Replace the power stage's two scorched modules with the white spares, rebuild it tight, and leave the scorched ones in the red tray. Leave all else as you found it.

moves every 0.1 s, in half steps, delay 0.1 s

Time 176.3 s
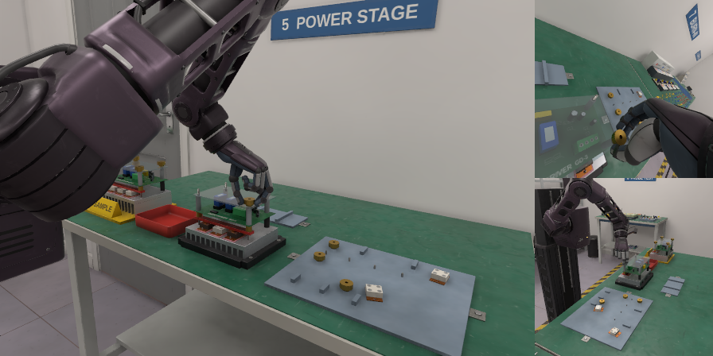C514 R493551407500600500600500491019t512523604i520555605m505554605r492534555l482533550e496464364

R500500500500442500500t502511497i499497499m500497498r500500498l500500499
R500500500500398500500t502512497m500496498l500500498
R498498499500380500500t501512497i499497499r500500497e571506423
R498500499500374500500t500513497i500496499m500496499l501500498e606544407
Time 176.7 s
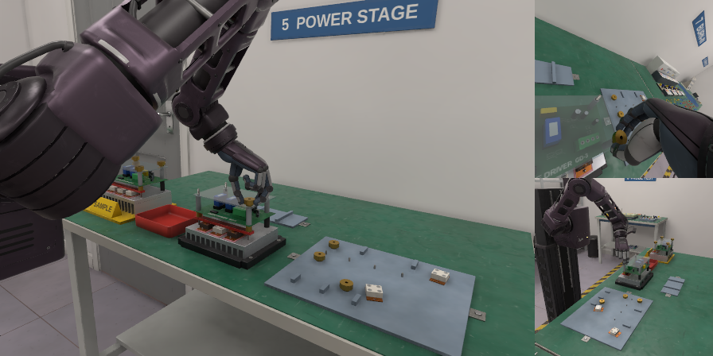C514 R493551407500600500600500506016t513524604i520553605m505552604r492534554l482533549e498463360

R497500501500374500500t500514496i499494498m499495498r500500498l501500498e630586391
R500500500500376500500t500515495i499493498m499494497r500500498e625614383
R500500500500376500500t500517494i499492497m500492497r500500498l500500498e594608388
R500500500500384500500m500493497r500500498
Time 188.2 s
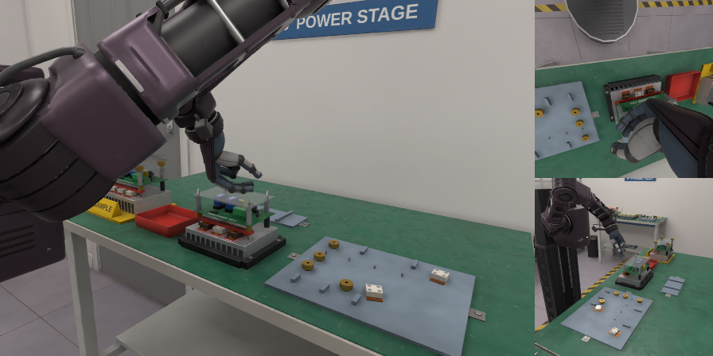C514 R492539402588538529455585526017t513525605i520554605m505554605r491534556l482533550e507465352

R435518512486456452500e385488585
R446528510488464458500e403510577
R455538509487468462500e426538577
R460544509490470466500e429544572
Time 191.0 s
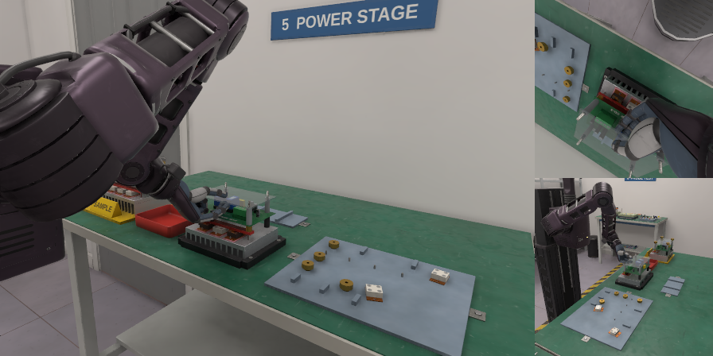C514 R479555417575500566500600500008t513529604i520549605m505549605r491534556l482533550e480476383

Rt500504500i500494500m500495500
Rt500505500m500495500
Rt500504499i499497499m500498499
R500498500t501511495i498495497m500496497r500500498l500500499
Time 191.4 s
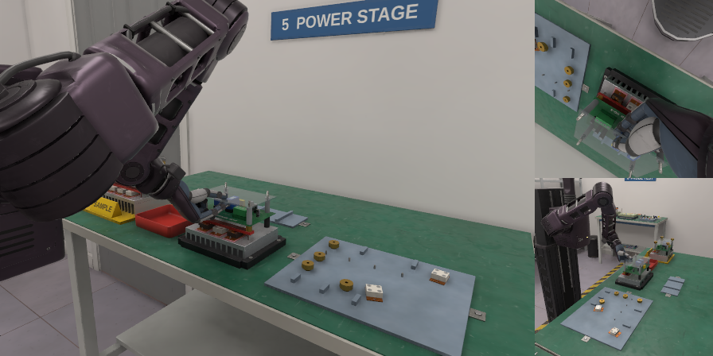C514 R479555417575500566500600500001t513532605i520545606m505545606r491534556l482533550e480476383

Rt502518492i498492496m499493495l501500498
Rt502519491i498491495m499492495r500500497
Rt502518492i498490496m499491495l501500498
Rr500500498l500500498
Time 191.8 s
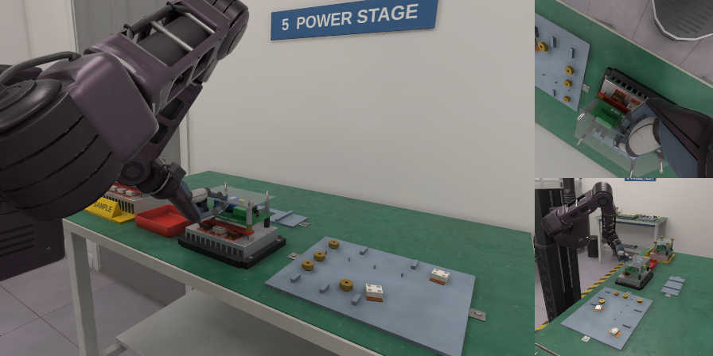C514 R479555417575500566500600500000t513534604i520544605m505544605r491534554l482533548e480476383

R498498499r500500498l500500498
R498496499r500500498l500500498
R498492499
R498488499r500500498l500501498
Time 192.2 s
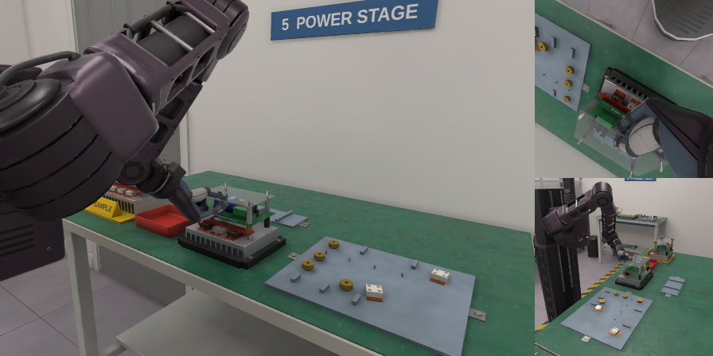C514 R479554417575500566500600500000t513534604i521544605m505544605r492534551l482533546e480476383

R498486499
R498486499
R498486499r500501498l500501499
R498486499
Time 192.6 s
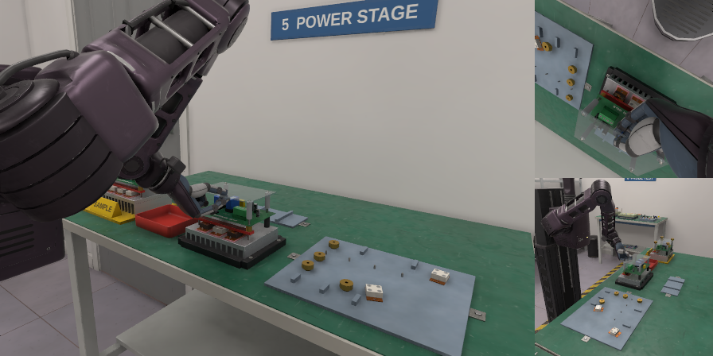C514 R479552417575500566500600500000t513534604i521544605m505544605r492534549l482534544e480474382

R498488499e506496494
R498488499e508498495
R498488499
R497486501
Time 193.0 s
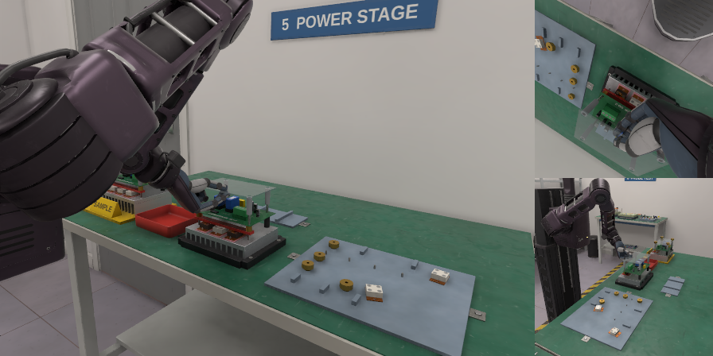C514 R479549416575500566500600500000t513534604i521544605m505544605r492535548l482535543e481472380

R497486501501500498500
R498486499
R498488499
R498488499
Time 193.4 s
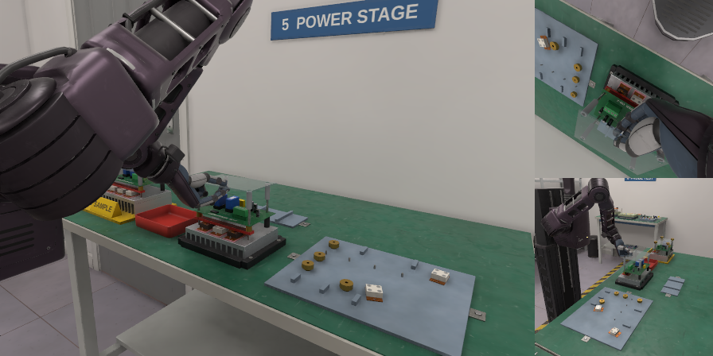C514 R479547417575500566500600500000t513534604i521544605m505544605r492535548l482535543e482471379

R498486499
R498486499
R498486499e510496492
R498486499
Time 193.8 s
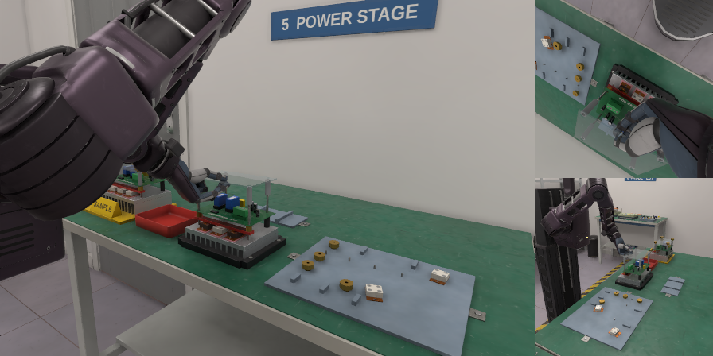C514 R479544417575500566500600500000t513534604i521544605m505544605r492535548l482535543e482469378

R498488499
R498490499
hold
Ri496490495m500492496r500501499
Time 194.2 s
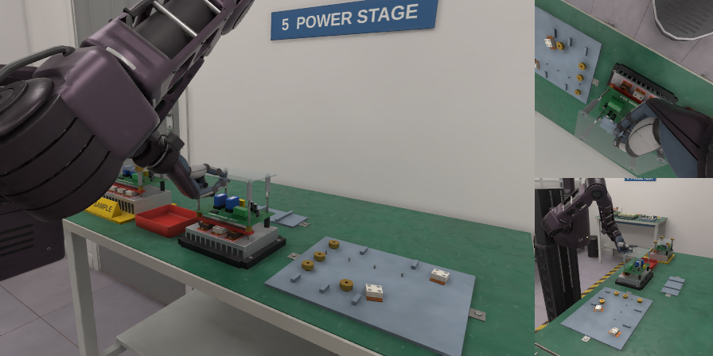C514 R479542417575500566500600500000t513534604i521544605m505544605r492535548l482535543e483468376

hold
hold
hold
hold
hold
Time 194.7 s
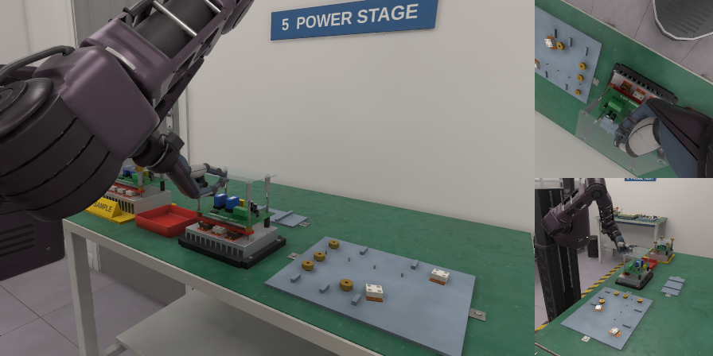C514 R479542417575500566500600500000t513534604i518544605m506544605r492536547l482535543e483468376

R500480500
R503464502e494464471
R517460507e492456463
R534472513e507468465
R559484526e539492470
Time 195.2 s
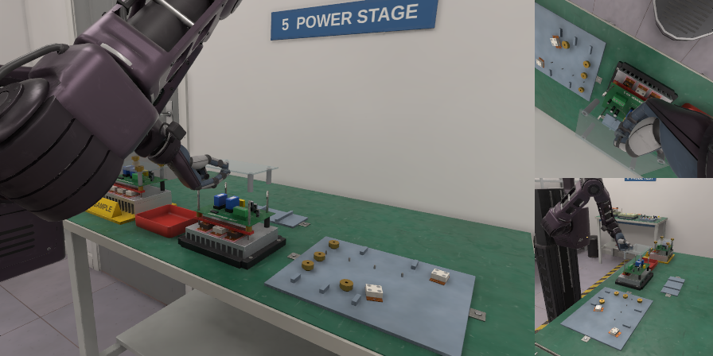C514 R480537417575500566500600500000t513534604i518544605m506544605r492536547l482535543e482463372

R580494533e566514471
R598500539e577524471
R603500542e577530469
R601498541i500490496e568530471
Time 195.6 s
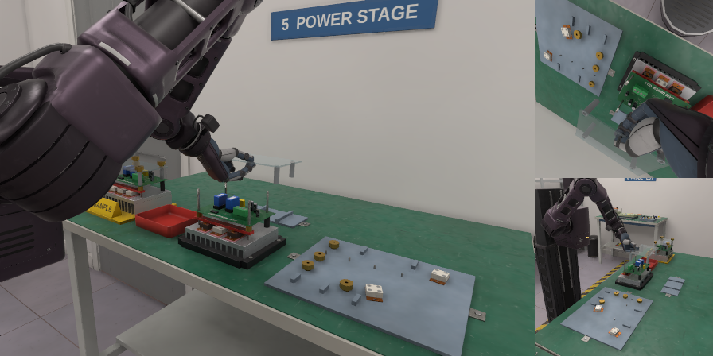C514 R494536423575500566500600500000t512534604i518544605m506544605r492536547l482535543e493464366

R593502539e570542472
R588514536e571560479
R585530536e573580483
R587546538i497492496m498491495e572598484
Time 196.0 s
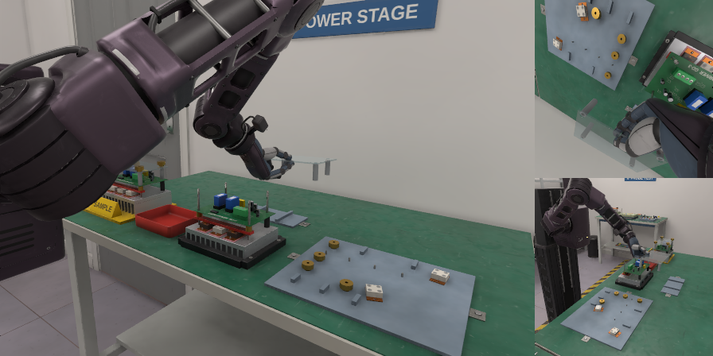C514 R512536430575500566500600500000t513534604i520544605m506545605r492536547l482535543e506472361

R589556539e565610488
R590560537e553610489
R590562537e535596495
R585562536e517574503
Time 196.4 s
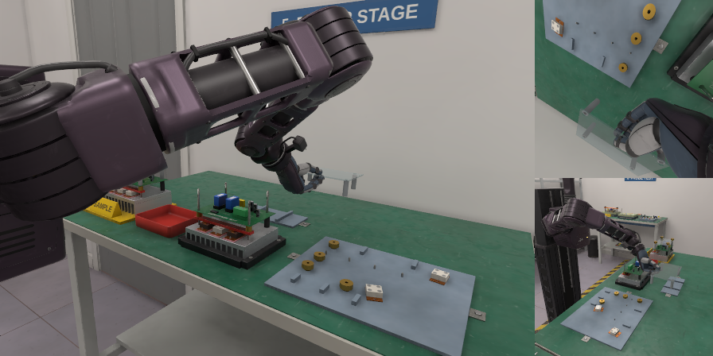C514 R532547439575500566500600500000t513534604i519544605m504544605r492536547l482535543e519492359

R581562536
R569558532
R555554525
R532548517e495550516
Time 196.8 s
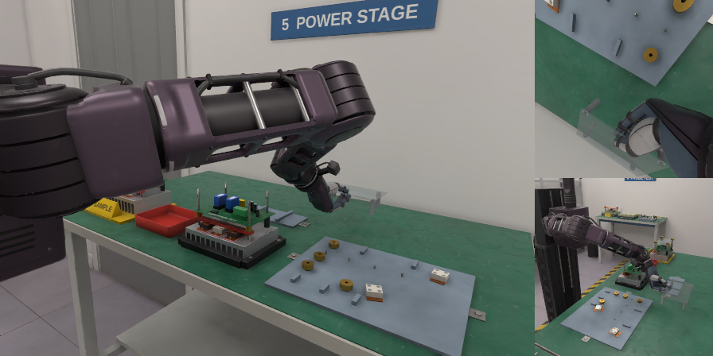C514 R549559445575500566500600500000t513534604i519544605m504544605r492536547l482535543e521505361

R513542510499500502500e498546508
R501532503490500513500
R497518501481500524500
R497510501475500530500
